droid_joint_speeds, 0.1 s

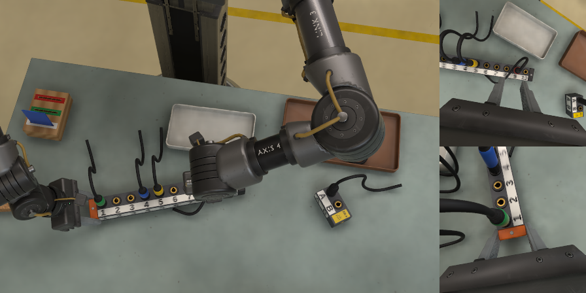R joints 68 4 -113 46 -47 28 23, 538 -34 22, -23 44 -87, 89 45 0, 50. L joints 88 34 -114 103 -66 11 1, 428 233 162, -28 -12 -95, -40 92 0, 33. Torso joints 921. Base. Camera 763 354 1274, -35 -10 -93, -28 96 0

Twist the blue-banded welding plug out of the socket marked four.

[0.00, 0.00, 0.00, -0.01, 0.00, 0.00, 0.00, 0.64, 0.03, -0.53, 0.13, 0.21, -0.15, -0.54, 0.92, 0.75, 0.000, 0.000, 0.000, 0.00]
